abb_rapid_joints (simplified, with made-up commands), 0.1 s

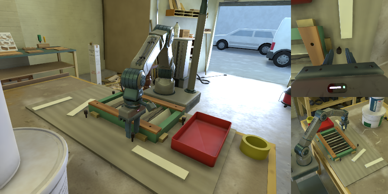R joints -23 46 -9 72 7 63 -77, 655 189 61, 0 0 -100, 100 0 0, 38. Torso joints 503. Base. Camera 1097 546 463, -76 -52 -40, -58 81 4
MoveAbsJ [-22.7,45.5,-8.9,72.4,7.2,62.6,-77.2], v10, fine, tool0;
g_MoveTo 38.1;
Set_torso [502.6];
Set_base [0.0,0.0,0.0];

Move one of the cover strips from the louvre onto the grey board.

MoveAbsJ [-21.9,42.3,-8.9,74.0,6.8,64.1,-77.9], v150, fine, tool0;
Set_base [-0.1,0.0,0.0];
